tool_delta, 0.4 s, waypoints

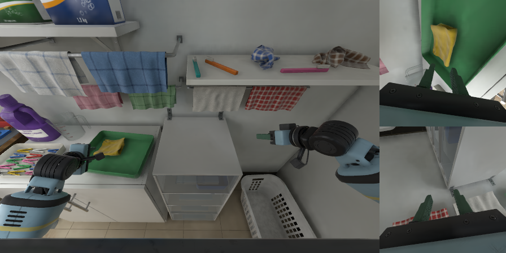R 316 389 358, -24 70 68, -97 -13 -20, 50. L -451 490 341, -25 67 70, -9 70 -71, 36. Base. Head 0 43. Camera 1398, 0 68 73, 100 0 0

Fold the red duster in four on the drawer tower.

R500500500 L515478469499500500503 B500500500
